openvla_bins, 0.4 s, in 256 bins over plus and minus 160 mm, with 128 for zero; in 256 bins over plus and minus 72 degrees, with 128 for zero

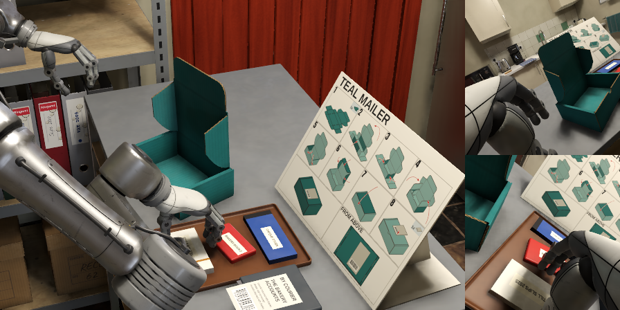R -87 165 1493, 0 83 55, 94 -19 28, 63, tips 12 12 134, 25 91 135, 6 91 135, -11 91 131. L -357 -160 1738, 33 87 35, -94 32 9, 45, tips 14 -20 134, 25 -81 135, 6 -81 135, -12 -81 131. Base. Camera 1864, 0 -83 -55

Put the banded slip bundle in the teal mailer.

128 142 137 128 128 128 155 128 128 128 128 128 128 128 128 128 128 128 128 128 128 128 128 128 128 110 128 128 128 128 128 128 128 128 128 128 128 128 128 128 128
